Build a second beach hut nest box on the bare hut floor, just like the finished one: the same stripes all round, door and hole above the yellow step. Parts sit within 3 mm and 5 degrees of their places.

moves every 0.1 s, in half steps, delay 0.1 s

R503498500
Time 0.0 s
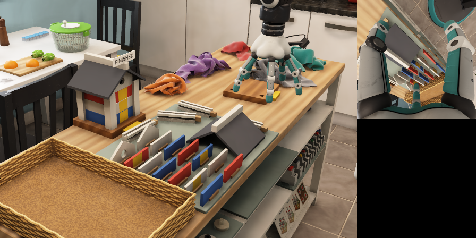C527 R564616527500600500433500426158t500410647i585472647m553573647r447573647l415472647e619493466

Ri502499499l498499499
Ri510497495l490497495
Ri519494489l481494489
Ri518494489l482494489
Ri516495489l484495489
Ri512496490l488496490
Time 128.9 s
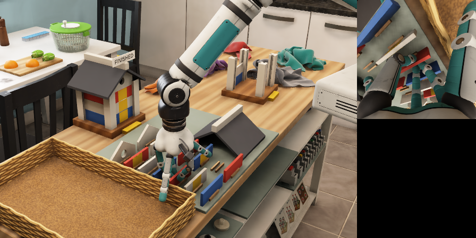C527 R500664487503600504417500556005t500488647i610464632m506507648r494507647l388463630e570529499

R503476500t500529478i494502505m483478478r517478479l506502505
R503456500i493503506m483478479l506502505
R504440502i493502505l506502505
R510434516i495502504l506502505
R515442536l506502504
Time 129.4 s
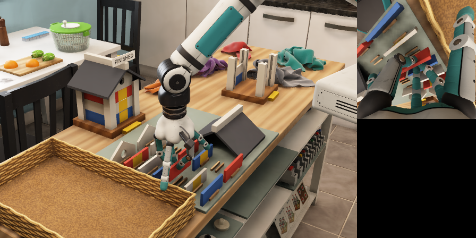C527 R501651489503600504417500556003t500489646i601467639m506507647r495507647l398466638e574522500

R525456564i496501503m483479480l506502504
R536468590501498499500i498500501r516478479l505502504
R540474603l506502504
R540476603l504502502
R539474601l500500499
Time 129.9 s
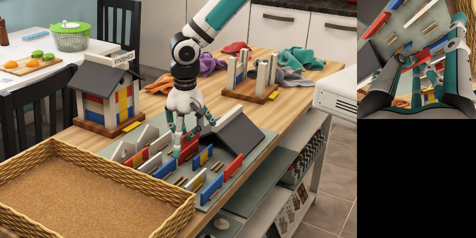C527 R509644512503600504416500555003t500490646i596468642m506507647r495507646l406469643e582511512

R539474601l500500499
R541474601500498500500l503501501
R541474601l506502503
R539474601
R539474601
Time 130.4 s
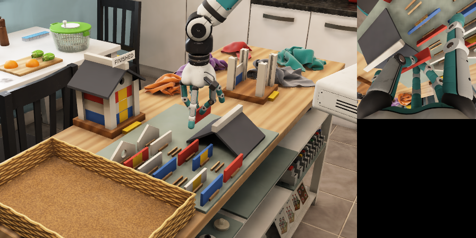C527 R520637542503600503416500554003t500490646i596469643m506507647r495507646l410471645e591504524

R541474601
R541474601503498500500
R539476601m484479481
R539474601
R541474601
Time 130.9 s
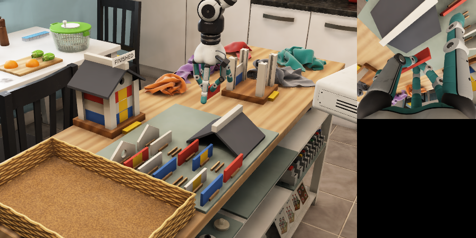C527 R529631568503600504415500553003t500490646i596469643m506507647r495507646l411471645e598501534

R541474601
R539474601500498500500
R540476600
R541476601
R541476601
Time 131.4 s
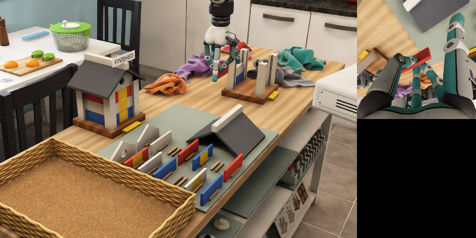C527 R540625596502600504415500553003t500490646i596469643m506507647r495507646l411471645e604501544

R540482603503498500500
R540488603m484480482r517477479
R540492603
R540494603
R541496604
